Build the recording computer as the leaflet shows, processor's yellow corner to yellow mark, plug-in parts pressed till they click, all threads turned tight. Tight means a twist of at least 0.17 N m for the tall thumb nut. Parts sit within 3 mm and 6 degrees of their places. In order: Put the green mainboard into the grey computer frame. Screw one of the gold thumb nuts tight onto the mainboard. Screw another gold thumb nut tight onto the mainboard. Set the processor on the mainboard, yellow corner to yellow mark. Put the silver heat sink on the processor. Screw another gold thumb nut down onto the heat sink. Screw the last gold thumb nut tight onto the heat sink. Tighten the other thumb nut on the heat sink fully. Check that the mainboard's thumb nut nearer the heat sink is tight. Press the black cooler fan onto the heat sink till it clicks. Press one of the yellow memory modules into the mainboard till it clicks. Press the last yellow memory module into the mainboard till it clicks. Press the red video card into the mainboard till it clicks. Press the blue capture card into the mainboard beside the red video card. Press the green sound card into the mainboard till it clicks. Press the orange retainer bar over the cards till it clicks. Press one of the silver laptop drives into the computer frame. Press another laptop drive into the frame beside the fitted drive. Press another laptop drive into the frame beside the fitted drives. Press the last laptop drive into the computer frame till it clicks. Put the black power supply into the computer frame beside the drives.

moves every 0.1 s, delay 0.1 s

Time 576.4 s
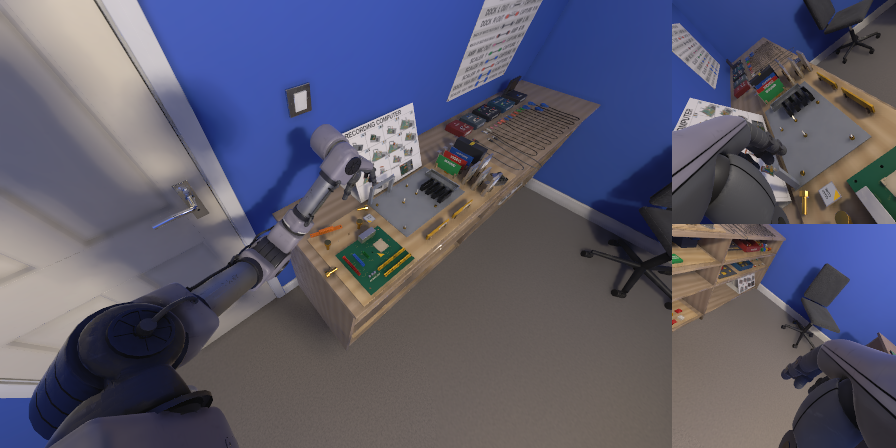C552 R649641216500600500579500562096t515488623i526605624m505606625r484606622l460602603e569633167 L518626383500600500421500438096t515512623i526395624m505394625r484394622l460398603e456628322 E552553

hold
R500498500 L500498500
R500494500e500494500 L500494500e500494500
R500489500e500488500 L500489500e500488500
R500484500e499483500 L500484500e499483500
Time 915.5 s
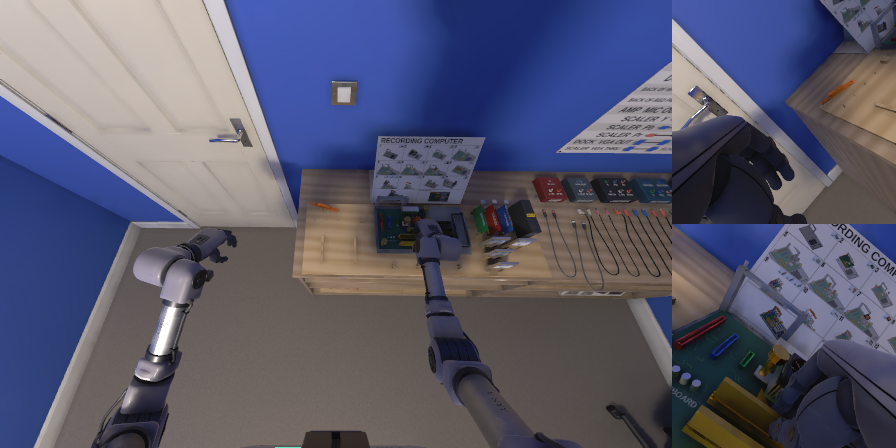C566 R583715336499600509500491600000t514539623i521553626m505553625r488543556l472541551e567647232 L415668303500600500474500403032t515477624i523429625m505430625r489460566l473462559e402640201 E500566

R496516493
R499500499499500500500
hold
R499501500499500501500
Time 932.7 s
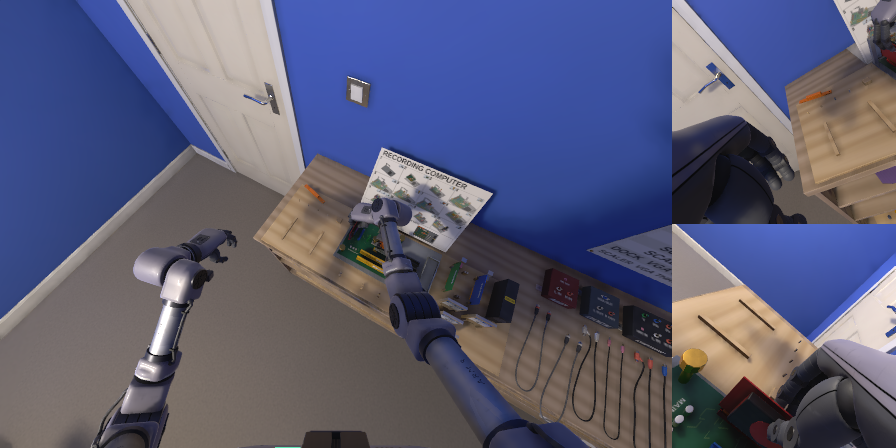C566 R523708343495600506410493544006t515538624i522559625m505558625r488543556l472540550e545636256 L416671303500600500474500403032t515477624i523429625m505430625r489460566l473462559e403642202 E500566

hold
hold
R500499500
hold
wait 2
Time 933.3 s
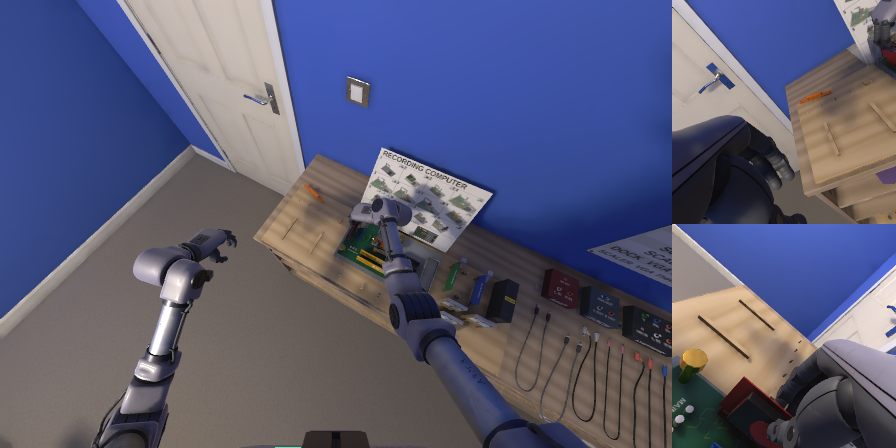C566 R523708343495600506410493544006t515538624i522559625m505559625r488543556l472540550e545636256 L416670303500600500474500403032t515477624i523429625m505430625r489460566l473462559e403642202 E500566

R499500501t505537480i498480491m500481489
Rt502518493i499491497m500491496
R500500501499500500500t500500499i500501500m500500501
R500501501t500499500m500501500
Ri500501500
Rt500501500i500501500m500501499
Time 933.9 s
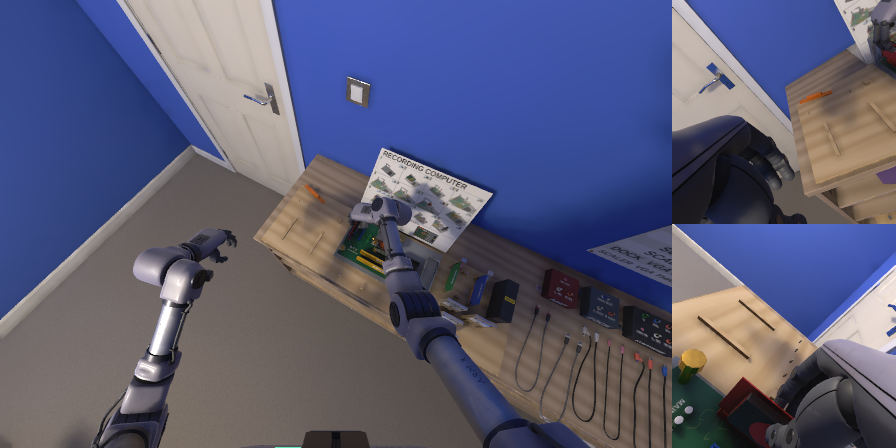C566 R523708343495600505410493544011t515535624i522561625m505560626r488543556l472540550e546636257 L416670303500600500474500403032t515477624i523429625m505430625r489460566l473462559e403642202 E500566

Rt500500499i500502500m500502500
R500500500t500497499i500504500m500505500
Rm500504500
Ri500501500m500501500
Rt500498501i500499500r500498504l500499504
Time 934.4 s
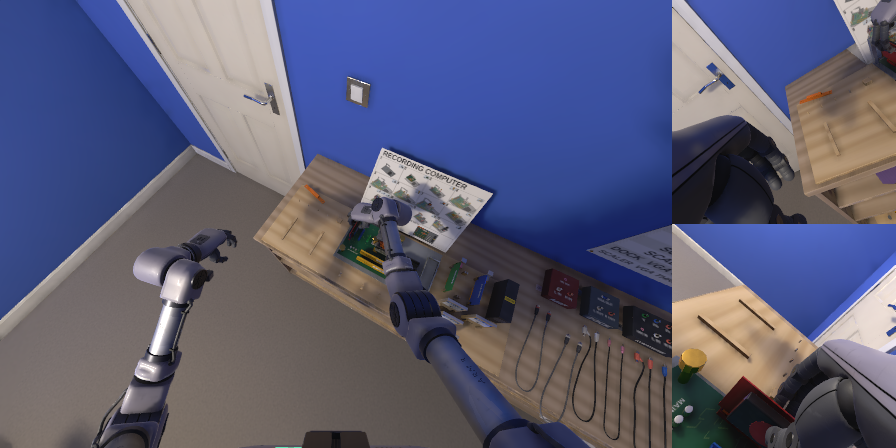C566 R523708343495600505410493544017t515532624i522564625m505564625r488543556l472540550e546636257 L416670303500600500474500403032t515477624i523429625m505430625r489460566l473462559e403642202 E500566

R500493500i500498500r500497506l500499505
R501483499i500499500r500498509l501498508
R512480493l500499505
R527485484t500501500i500499500m500499500l500499504
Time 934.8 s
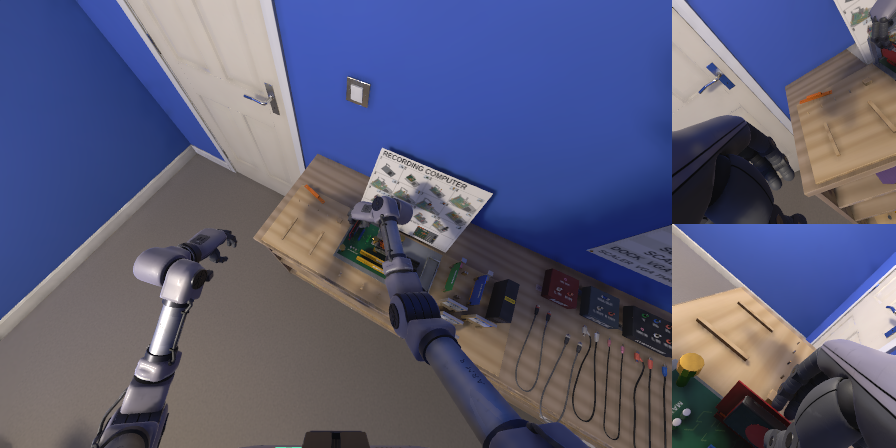C566 R523706343495600505410493544018t515530624i522563625m505563625r489540561l473539555e545637255 L416670303500600500474500403032t515477624i523429625m505430625r489460566l473462559e403642202 E500566

R541492477500500501500
R547496473501500502500
R551498471
R551499471500501502500
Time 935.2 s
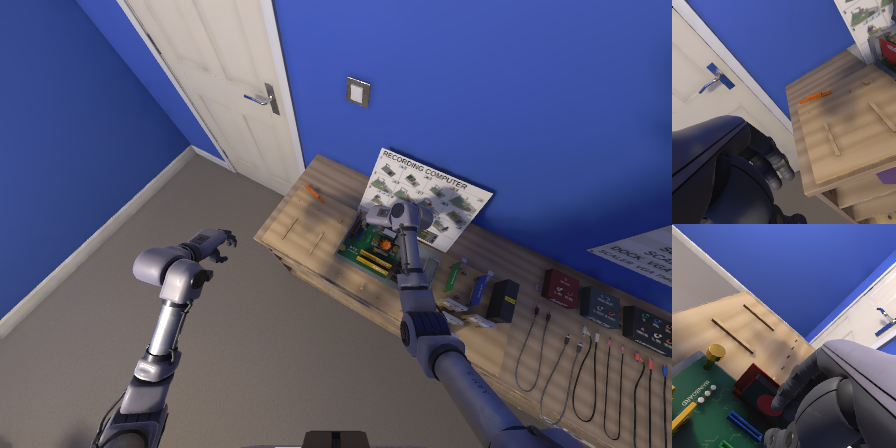C566 R538700335494600507411491544016t515531624i522562625m505562625r489540566l473537560e555644245 L416670303500600500474500403032t515477624i523429625m505430625r489460566l473462559e403642202 E500566

R553499471
R552499471500500502500
R552499471500500502500
R551498471500501502500
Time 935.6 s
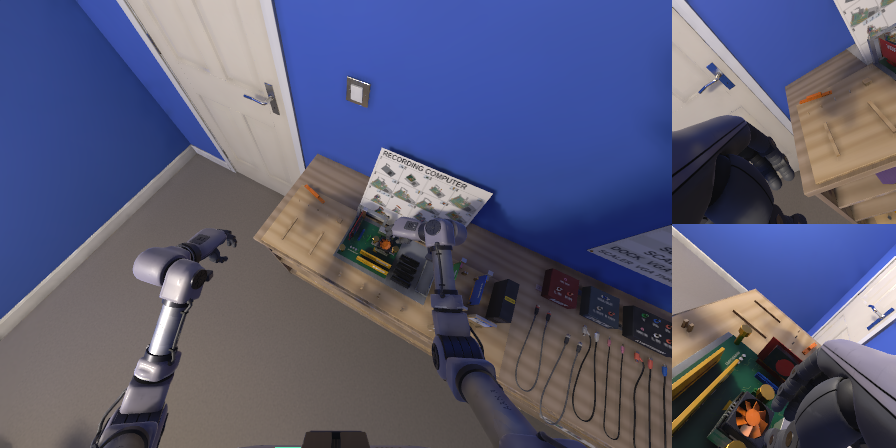C566 R559699323492599507411489544016t515531624i522562625m505562625r489540566l473537560e573648232 L416670303500600500474500403032t515477624i523429625m505430625r489460566l473462559e403642202 E500566

R550498471500501502500
R551498471500500502500
R551498472500500502500
R552498471501501502500
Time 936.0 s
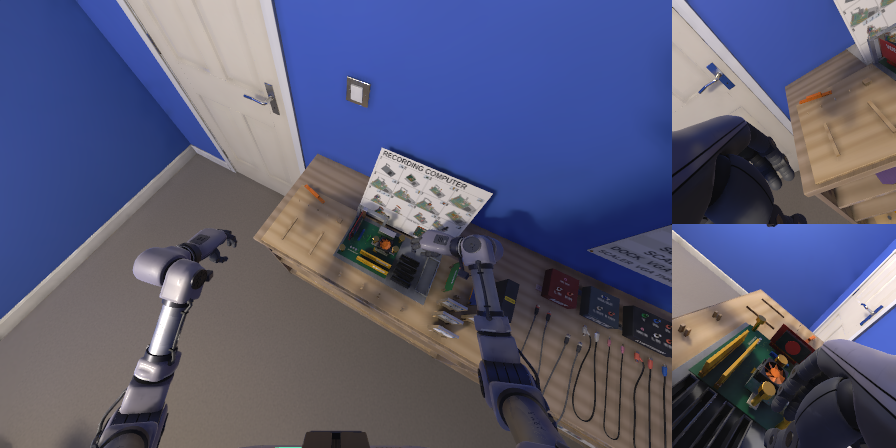C566 R580698311489599508412487545016t515531624i522562625m505562625r489540566l473537560e595644220 L416670303500600500474500403032t515477624i523429625m505430625r489460566l473462559e403642202 E500566

R551499471501501502500
R550499471500501502500
R550498472500500502500
R551498471500500502500
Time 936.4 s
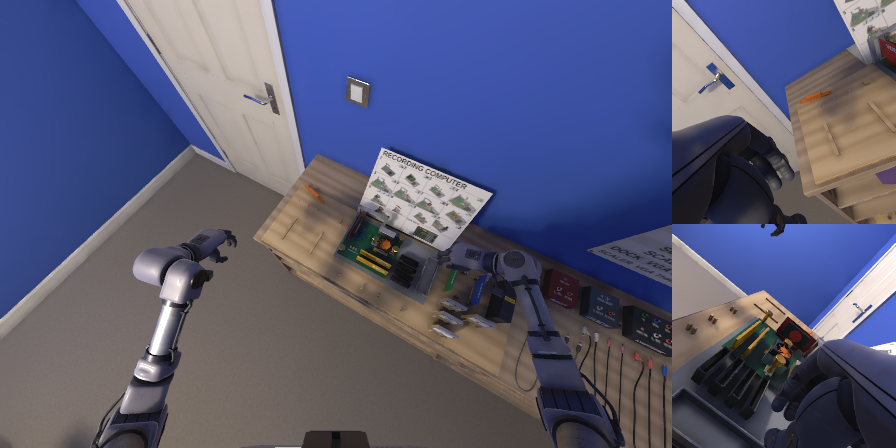C566 R601697299487599509413484546016t515531624i522562625m505562625r489540566l473537560e615631210 L416670303500600500474500403032t515477624i523429625m505430625r489460566l473462559e403642202 E500566

R551498471501501502500
R550498472
R548500473500500502500
R541504477500500502500
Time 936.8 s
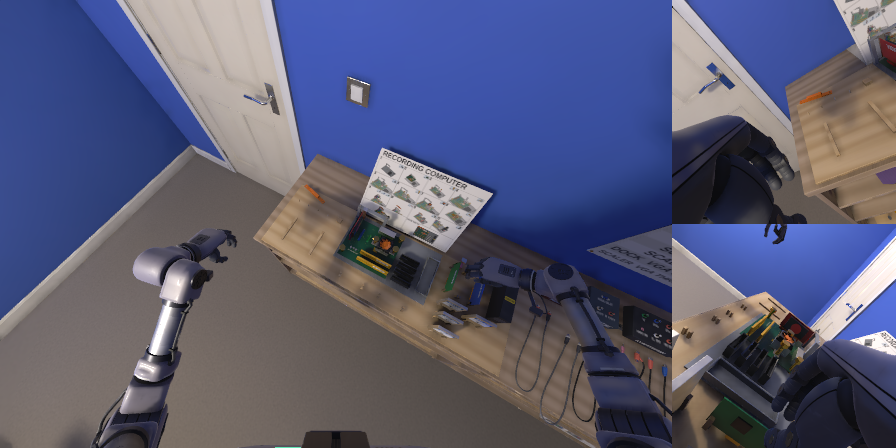C566 R623696287485598510413482547016t515531624i522562625m505562625r489540566l473537560e628618206 L416670303500600500474500403032t515477624i523429625m505430625r489460566l473462559e403642202 E500566

R527509484
R514513492
R504511498
R500506500
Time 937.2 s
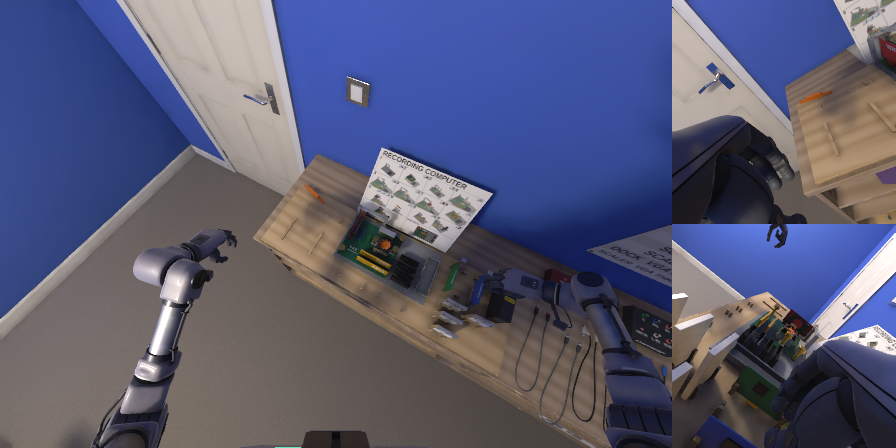C566 R636699280483598510414480547016t515531624i522562625m505562625r489540566l473537560e628616209 L416670303500600500474500403032t515477624i523429625m505430625r489460566l473462559e403642202 E500566

hold
hold
R499508500500501500500
R499516499
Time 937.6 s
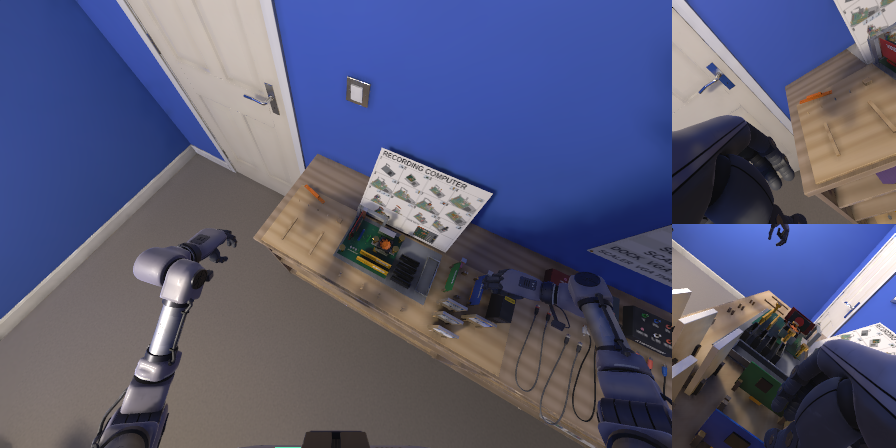C566 R636701280483598510414480547016t515531624i522562625m505562625r489540566l473537560e628618210 L416670303500600500474500403032t515477624i523429625m505430625r489460566l473462559e403642202 E500566

R498520500500501500500
R500519500
R500517500
R500514500
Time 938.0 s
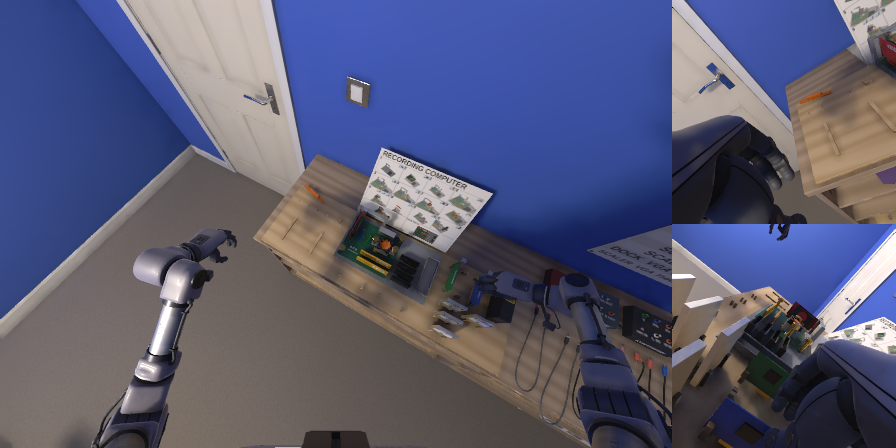C566 R635708280483598510414480548016t515531624i522562625m505562625r489540566l473537560e623623214 L416670303500600500474500403032t515477624i523429625m505430625r489460566l473462559e403642202 E500566

R500508500499500500500
hold
hold
Rt500502500i500498500m500498500
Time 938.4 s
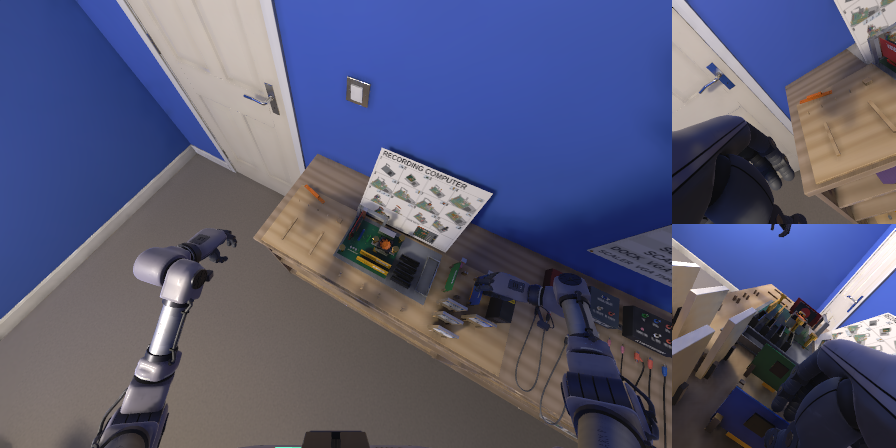C566 R635712280483598510414480548016t515531624i522562625m505562625r489540566l473537560e621625218 L416670303500600500474500403032t515477624i523429625m505430625r489460566l473462559e403642202 E500566

Rt500505500i500495500m500495500
Rm500495500
Rt500505500i499495500m500495500
Rt500505500i499495500m500495500
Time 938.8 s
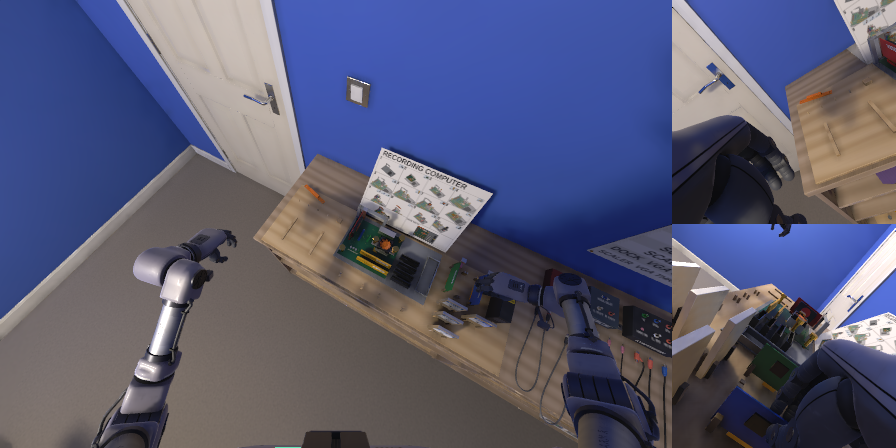C566 R635712279483598510414480548007t515536624i521558625m505558625r489540566l473537560e621625218 L416670303500600500474500403032t515477624i523429625m505430625r489460566l473462559e403642202 E500566

Rt500505500i499494500m500495500
Rt500505500m500495500
Rt501515494i499492497m500493496r500500499l500500499
Rt504531484i499485492m500487491r500500497l500500497
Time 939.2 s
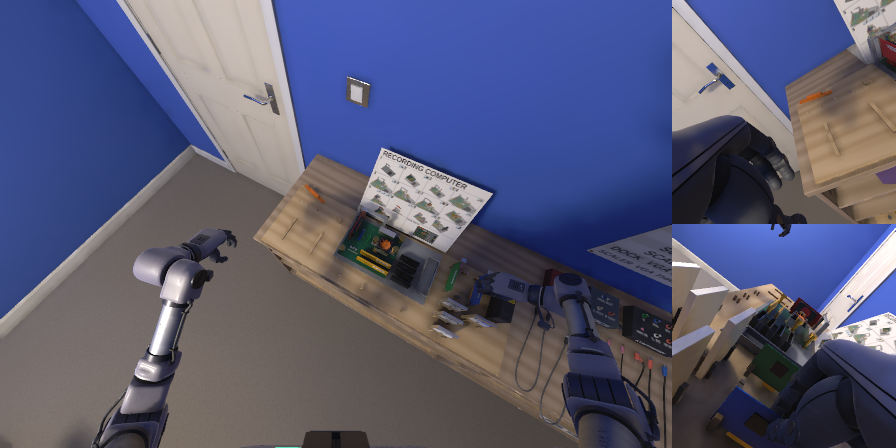C566 R635712279483598509414480548000t515539625i521553626m505553626r489540566l473537560e621625218 L416670303500600500474500403032t515477624i523429625m505430625r489460566l473462559e403642202 E500566

Rt506541473i498479488m500481486
Rt507538476r500500497l500500497
R500498501t507537477i498477488m500479487r500500497l500500498
R500490501l500500498
